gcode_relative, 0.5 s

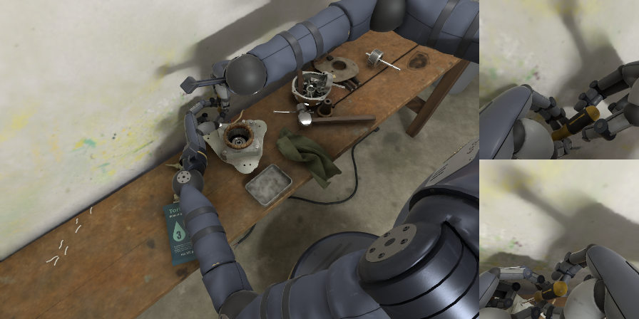R 591 89 191, 14 1 -99, 88 -45 12, 33, tips 15 23 124, 24 71 125, 6 71 125, -10 41 66, -22 40 59. L 601 94 147, 7 -100 -6, -99 -6 -14, 14, tips 15 -32 124, 24 -60 125, 7 -61 126, -10 -42 56, -22 -42 51. Base. Camera 137 405 783, 41 -33 -85, -66 -75 -3

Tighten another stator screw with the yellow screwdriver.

T1 G91 G1 X-1.0 Y-3.1 Z-0.8 A-7.4 B2.6 C54.5 S32.5
T2 G91 G1 X0.0 Y0.0 Z0.0 A0.0 B0.0 C0.0 S0.0
